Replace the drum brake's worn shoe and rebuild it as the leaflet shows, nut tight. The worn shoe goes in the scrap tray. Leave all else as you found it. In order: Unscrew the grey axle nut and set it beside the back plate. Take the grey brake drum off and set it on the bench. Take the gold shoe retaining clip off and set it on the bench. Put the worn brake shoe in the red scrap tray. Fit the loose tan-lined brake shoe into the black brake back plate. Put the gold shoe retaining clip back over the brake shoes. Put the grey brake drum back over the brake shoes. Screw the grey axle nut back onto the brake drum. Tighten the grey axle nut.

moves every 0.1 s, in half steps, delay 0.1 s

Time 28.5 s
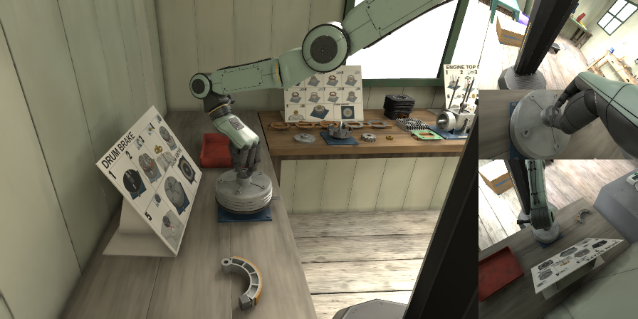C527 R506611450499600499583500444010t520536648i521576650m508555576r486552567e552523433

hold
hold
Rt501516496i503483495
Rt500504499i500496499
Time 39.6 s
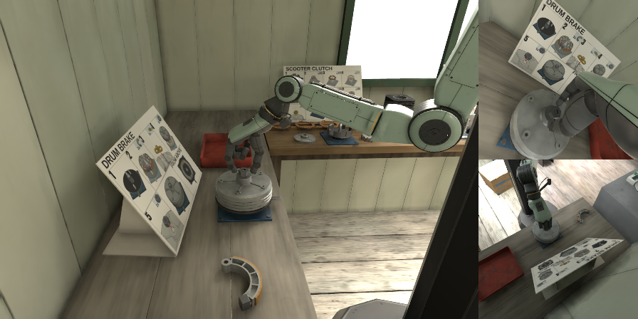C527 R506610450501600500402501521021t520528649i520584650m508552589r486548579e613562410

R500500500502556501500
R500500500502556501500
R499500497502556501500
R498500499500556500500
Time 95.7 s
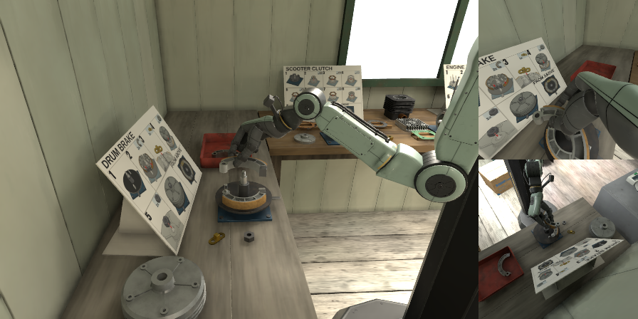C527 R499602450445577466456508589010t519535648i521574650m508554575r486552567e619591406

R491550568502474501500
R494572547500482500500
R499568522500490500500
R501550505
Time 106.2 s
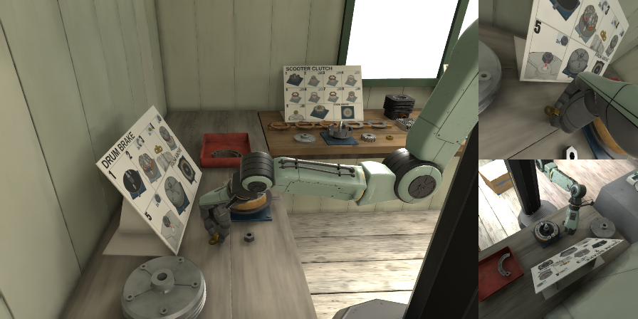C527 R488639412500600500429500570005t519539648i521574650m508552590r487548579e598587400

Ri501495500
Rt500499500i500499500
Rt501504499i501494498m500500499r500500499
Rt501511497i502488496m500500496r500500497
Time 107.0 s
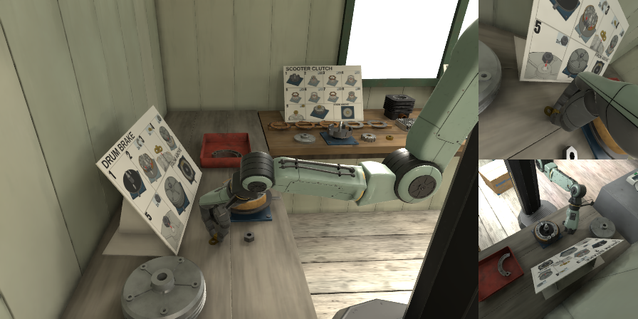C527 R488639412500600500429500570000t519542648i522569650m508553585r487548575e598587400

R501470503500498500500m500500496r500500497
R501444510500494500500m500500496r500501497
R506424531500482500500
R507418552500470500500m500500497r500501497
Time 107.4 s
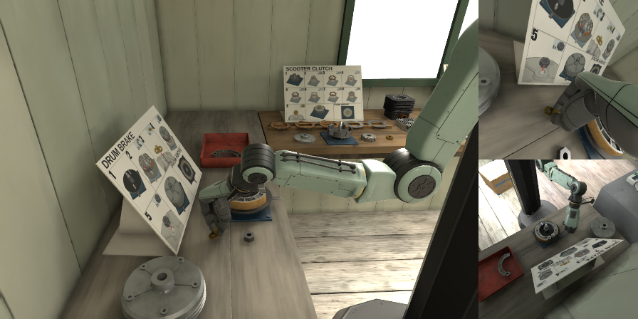C527 R488631413500600500426500567000t519542648i522569650m508553580r487549572e599588401

R509430569500460500500m500501497r500501497
R510448579498454499500
R511464582498452499500
R511476582500452500500m500500499r500502499
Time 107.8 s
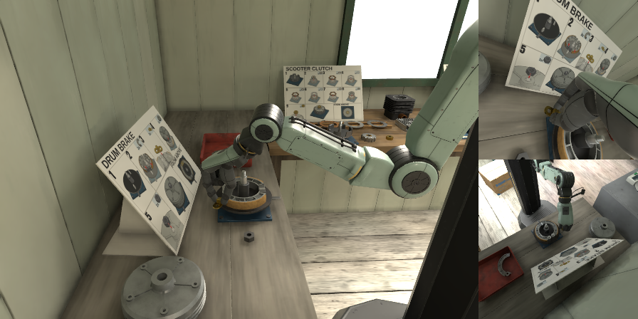C527 R490617429500600500409500541000t519542648i522569650m508554577r487550568e599588408

R511486582502452501500
R510502579500454500500
R508516567500462500500
R504528537500478500500
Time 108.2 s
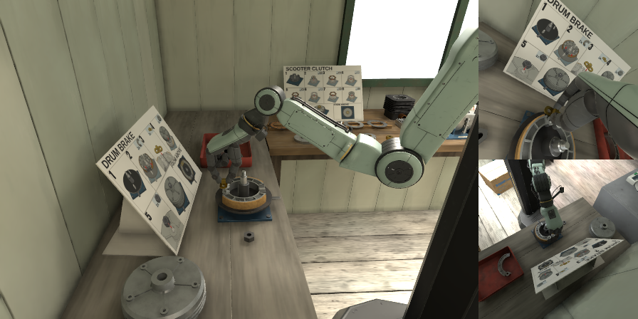C527 R492616446500600500400500507000t519542648i522569650m508554576r486552567e597586417

R503530511
R503518499
hold
hold
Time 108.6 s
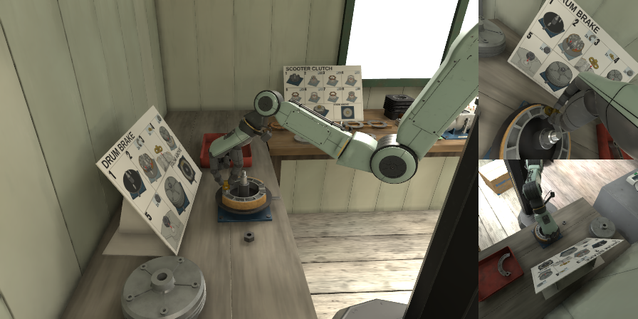C527 R493620449500600500400500501000t519542648i522569650m508554576r486552567e597586417

hold
R498502499502502501500
R498504499502504501500
R500506500
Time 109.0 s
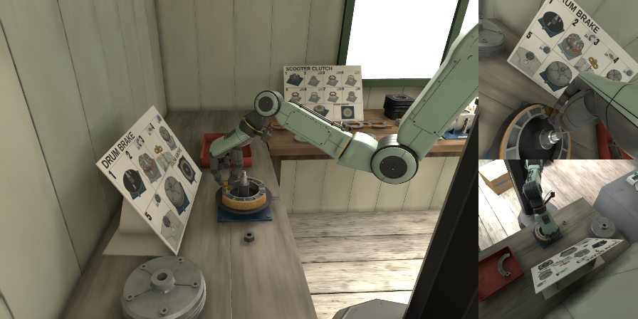C527 R493621449500600500400500502000t519542648i522569650m508554576r486552567e598586417

R500508500499502502500
R500510500
R500510500
R500506500
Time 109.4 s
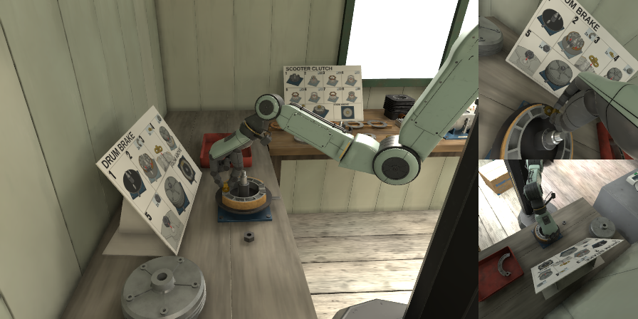C527 R492623449499600500400499503000t519542648i522569650m508554576r486552567e598586417

R500504500
R500504500
hold
hold
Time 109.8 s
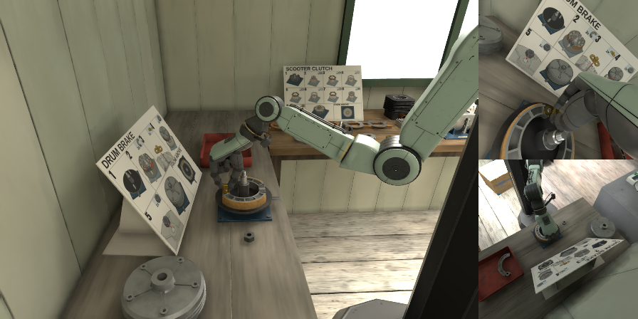C527 R492623449499600500400499503000t519542648i522569650m508554576r486552567e598586416

R500508500
R500514500
R500520500501500498500
R500524500
R501526498
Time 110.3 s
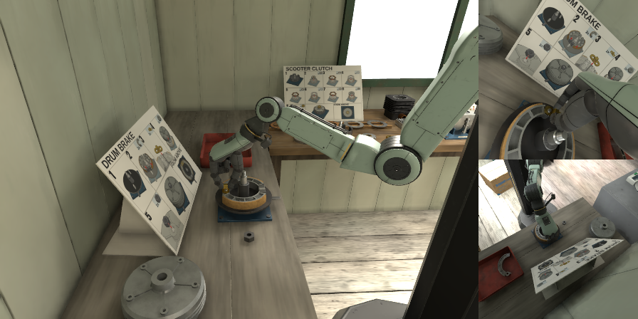C527 R492624449498600501400498503001t519541648i522568650m508554576r486552567e598586416

R503528499
hold
hold
R500518500
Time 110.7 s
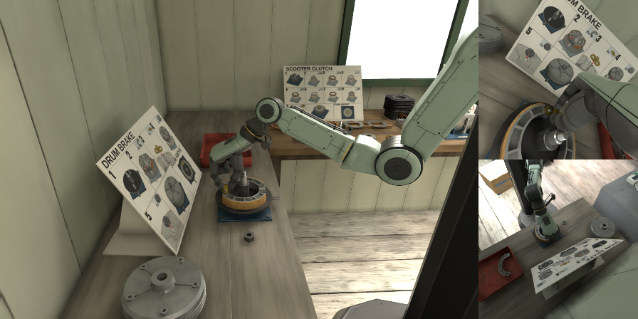C527 R492624449498600501400498503001t519541648i522568649m508554576r486552567e599586416

R503510499
R503506499
R500502500
hold
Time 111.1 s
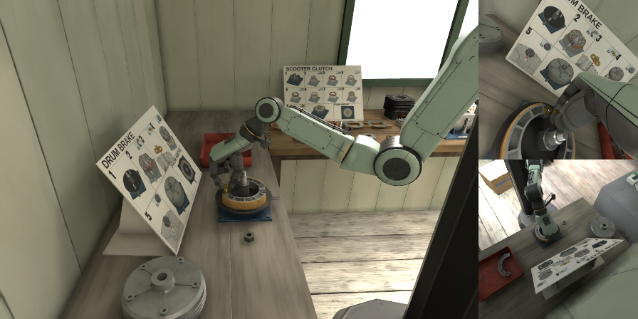C527 R492624449499600501400499503001t519541648i522568650m508554576r486552567e598587416

hold
hold
R500500500
R502498501
R500498500
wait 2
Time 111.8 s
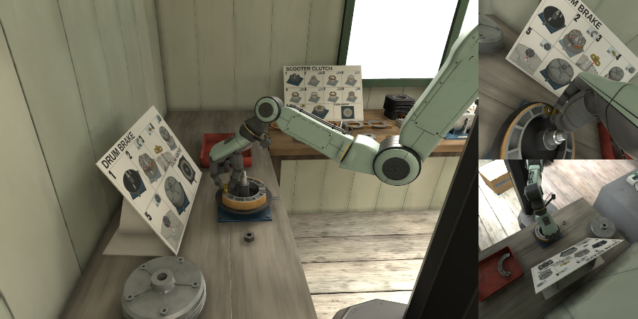C527 R492624449499600500400499503002t519540648i522569650m508554576r486552567e598586416

R500498500t501507498i501493498
Rt500499500i500499500
Ri500501500
hold
Rt500500499i500501500
R502496501t500499500i500501500
R500478500t500495500i499505500m500500501r500500501
R499462497i499508499m500500502r500498505
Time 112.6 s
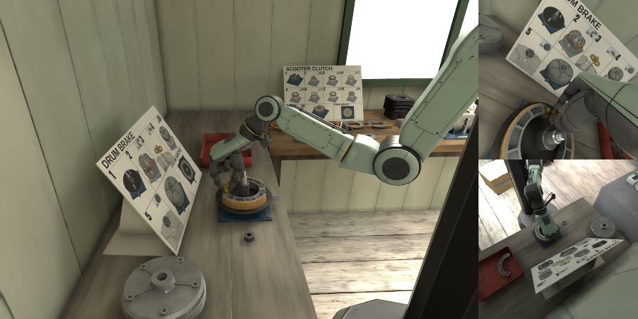C527 R492621449499600501400499503006t519538648i521572650m508554576r486552568e598586417

R494462483496502500500m500499508r500499506
R489474464488506500500i499503500m500499506r500499506
R479484440481510501500i500500501m500497506r500499506
R472490420477512501500m500498505r500498505
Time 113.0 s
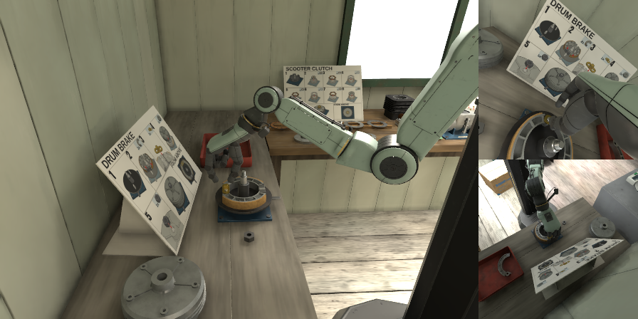C527 R490615441499600492400499508012t519534648i520579650m508552583r487550575e596586416

R469494409476512502500r500498504
R469498409475514504500
R469502409472514505500m500501502
R469504409474514506500
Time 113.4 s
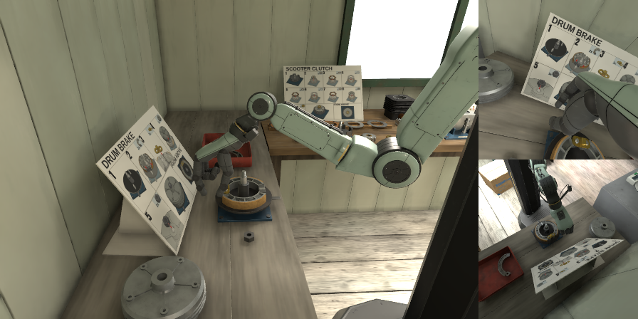C527 R483614420495596474402500518011t519534648i521578650m508551587r487548579e595586412

R469504409474514506500
R470504407473514507500m500501501
R470506407474514508500m500501501
R471508410474514508500
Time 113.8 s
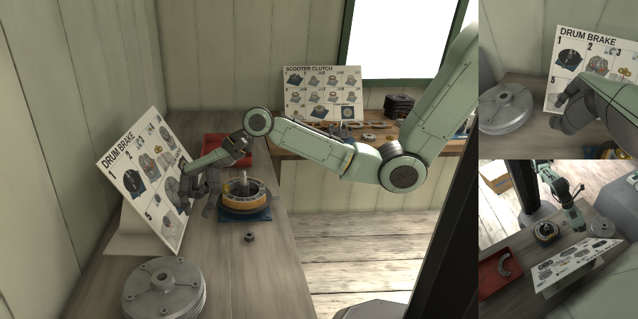C527 R476615399487589457404500528012t519534648i521578650m508552589r487548579e596587407

R471508410473514510500
R471510410475514511500
R472510408475514511500
R473510411475514511500
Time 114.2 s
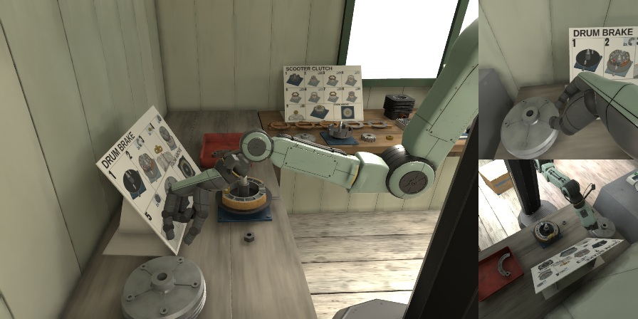C527 R469617378477578442408500538012t519534648i521578650m508552589r487548579e597587402

R476508424481512510500
R482506443486510508500
R490502469
R498500492496502502500
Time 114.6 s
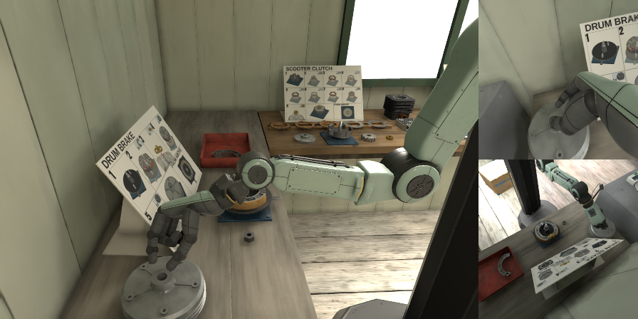C527 R465618365469570436410500544012t519534648i521578650m508552589r487548579e597587399

hold
hold
R500506500t500498501i499502500
R501512498t500495501i499506500
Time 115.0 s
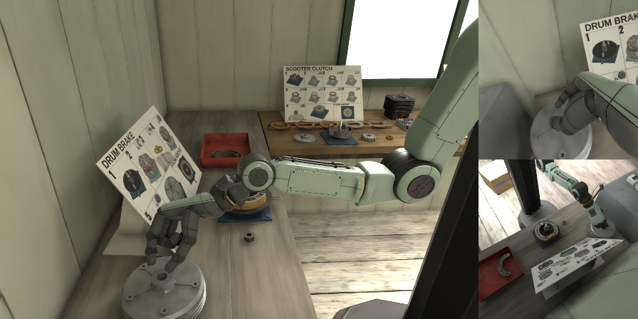C527 R465618365468570436411500545013t519534648i521578650m508552589r487548579e597587399

R501514498t501492500i499509499
R500512500t500490500i499510500
R500512500t500489500i499511500
R500512500t500490500i500509500
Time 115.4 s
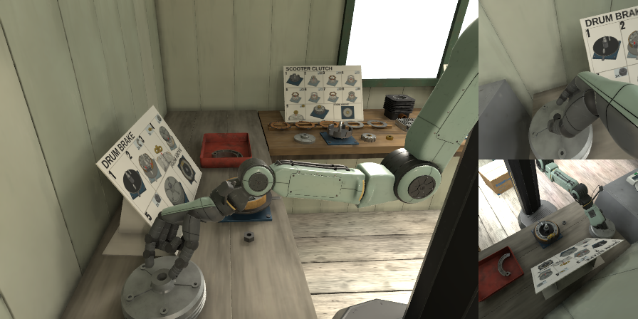C527 R465621365468570436410500545029t519523649i519590650m508552589r487548579e597587399

R501514498i500506500
R501514498
R500514500
R500512500
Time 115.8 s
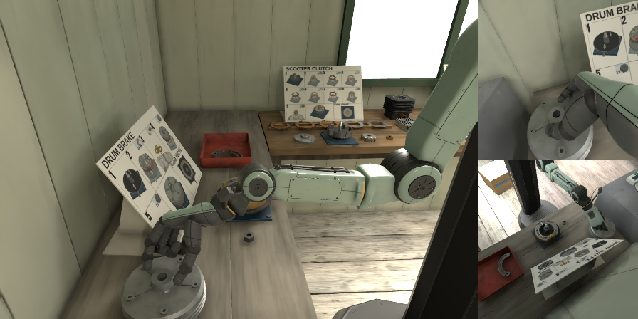C527 R465624365468570436410500545038t519517649i519596650m508552589r487548579e597587399

R500512500
R500512500
R500512500
R500512500
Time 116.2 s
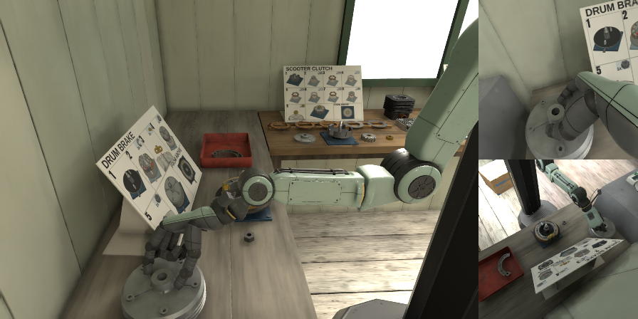C527 R465627365468570436410500545038t519517649i519596650m508552589r487548579e597587399

hold
hold
hold
Rt500506500i500496500
Rt500507500i500495500
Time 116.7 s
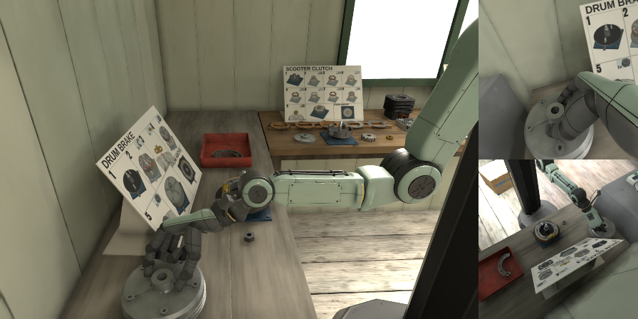C527 R465627365468570436411500545037t520518649i519595650m508552589r487548579e597587399

Ri500495500
Rt500504500i500494500
Rt500504500i500494500
Ri500494500
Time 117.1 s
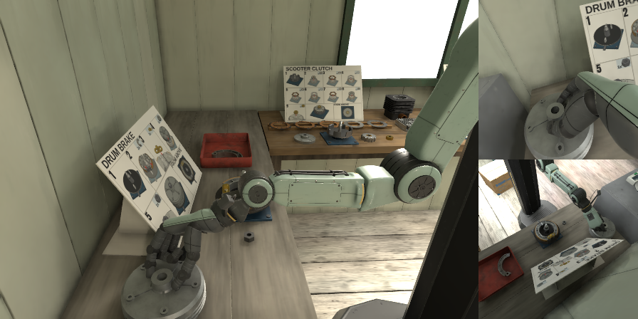C527 R465627365468570436411500545027t520524649i519588650m508552589r487548579e597587399

Rt499504500i500497500
Rt500504499i501494499
Rt501514497i502484496m500500497r500500498
Rt502524494i504474493m500500496r500500496
R500500500500498500500t502524494i504474493m500500496
Rt502527493i504472492m500500496r500500496
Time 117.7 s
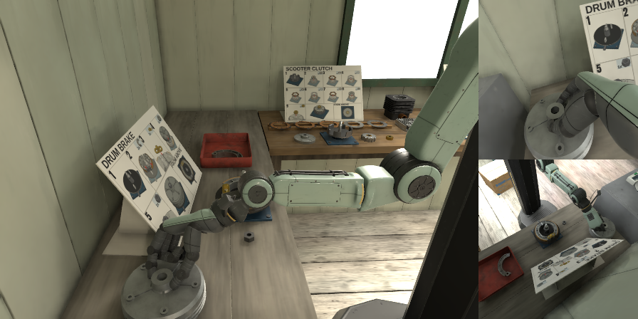C527 R465628365468570436410500544023t520527648i520585650m508552586r487548576e597587399

Rt502523494i504476493m500500496r500500497
Rt501516496i503483496m500500496r500500497
R504488500500502500500t500511498i501488498m500500496r500501497
R508464502i501488498m500500496r500501497
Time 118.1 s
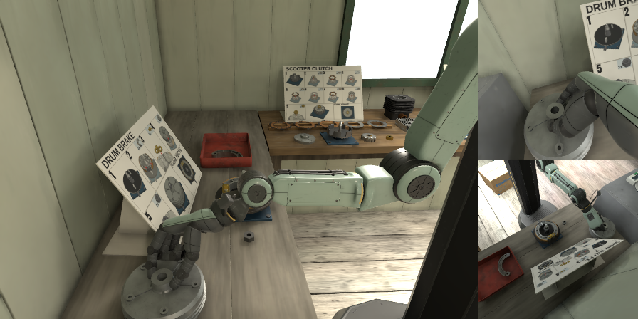C527 R465627365469570436410501544023t519527648i520585650m508552580r487549572e598587399

R517436510t501514497i502484496m500500496r500501497
R532418521500502500500t504516497i503482496m500501497r500501497
R546424536500506500500t502512497i502488497r500501498
R548428548500508500500t501509498i501492498m500501500r500502499
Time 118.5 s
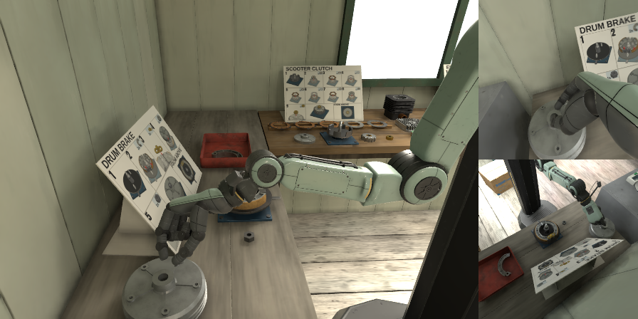C527 R472612370466570437412500547000t521543645i522567646m508553576r487550568e604589400

R541448546500508500500t498490503i498511504m499499514r500498512
R520476525t498491504i498510505r500498512
Rt499495504i499506504
Rt500503501i500497501
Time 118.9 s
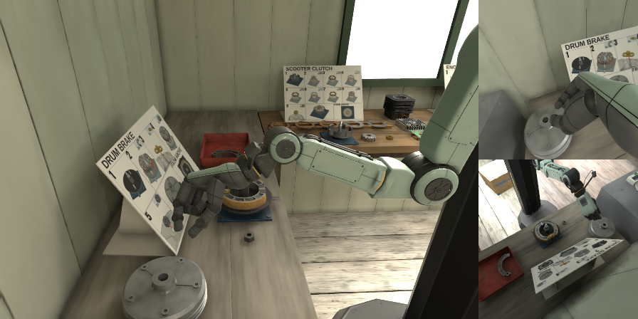C527 R477605376464570438414499550007t519537648i521575650m508552589r487548579e609590401

Rt500506500i501494500
Rt500507500i501493500
Rt500505500i501494500
Rt500504500i501494500
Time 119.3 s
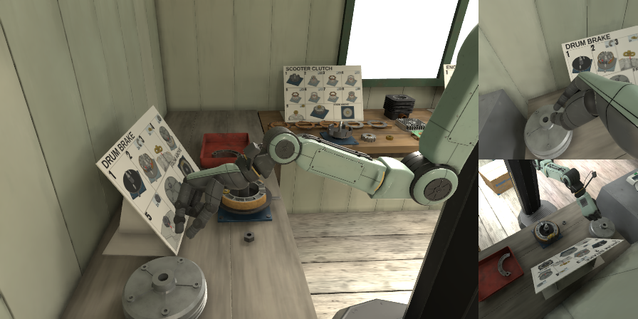C527 R477605376464570438413500550000t520544649i522568651m508552590r487549580e608590401

R498500499t500499500i500498500
R492504493t500495500i499506499
R487508486503498499500t500492500i499510499
R483510481504496498500t500490500i498513500
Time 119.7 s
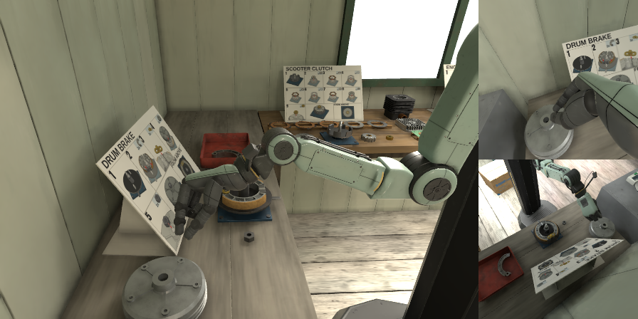C527 R475606374464570438413499550001t520541649i522570650m508552590r487549580e607590401

R480510482504496498500t500489500i498512500
R482512483504496498500t500489500i498512500
R484514484t500489500i499512500
R484514484503498499500t500489500i499512500
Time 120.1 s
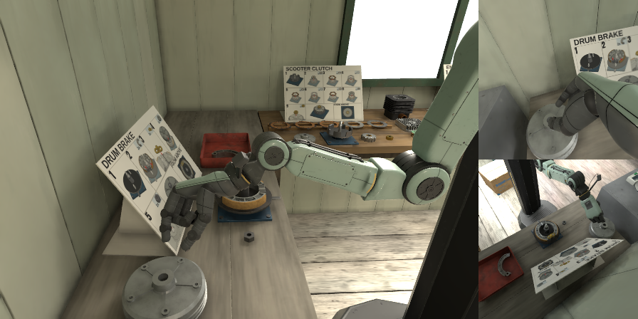C527 R471609370467572439412500547022t520528649i520585650m508552590r487549580e602588400

R486516485504498498500t500488500i500511500
R486516485503498499500
R485518487503498499500
R488522489503498499500
